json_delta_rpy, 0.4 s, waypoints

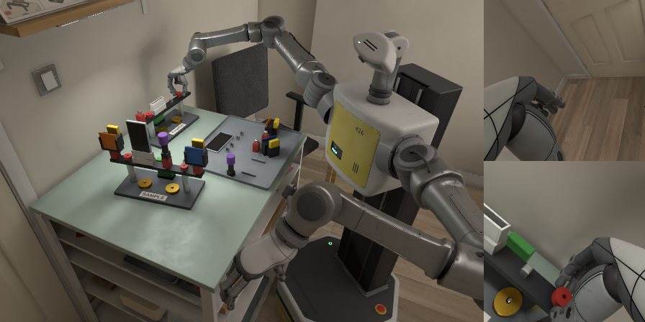R 499 -766 139, -2 0 -100, 73 -68 -2, 25, tips 15 30 134, 25 72 135, 7 71 136, -11 44 71. L 604 338 233, 0 0 -100, -100 0 0, 104, tips 9 10 133, 25 -112 135, 6 -113 135, -11 -113 131. Base. Camera 785 713 872, -30 -74 -61, -93 38 0

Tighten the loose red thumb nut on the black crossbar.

{"right": {"position": {"x": 0.7, "y": 0.2, "z": 0.7}, "rotation": {"roll": 0.1, "pitch": -0.9, "yaw": 5.6}, "grip": 0.03, "thumb": {"thumb_x": 5.2, "thumb_y": 42.2, "thumb_z": -19.3}, "index": {"index_x": -2.5, "index_y": -22.3, "index_z": -7.5}, "middle": {"middle_x": -1.2, "middle_y": -21.7, "middle_z": -10.2}, "ring": {"ring_x": 0.0, "ring_y": 0.0, "ring_z": -2.9}}, "left": {"position": {"x": -0.3, "y": 0.6, "z": 0.1}}, "base": {"forward": 0.1, "left": 0.1, "turn_left": 0.0}}
